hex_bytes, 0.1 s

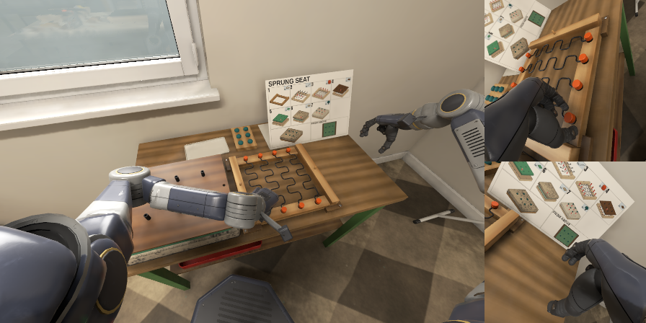R 467 439 463, 0 100 0, -25 0 97, 72, tips 15 3 125, 23 90 126, 6 91 126, -10 40 66, -21 39 60. L 79 565 248, 1 100 0, -61 0 -80, 17, tips 15 -24 125, 15 -69 126, 6 -44 74, -10 -40 66, -21 -39 59. Base. Head 11 50. Camera 610, 0 77 64, 100 0 0

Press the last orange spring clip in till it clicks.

8008008008008008003E1800800800800800800800800800800800800800800800800800800800800800EC58007E680080081A800800800800800800800800800800800800800800800
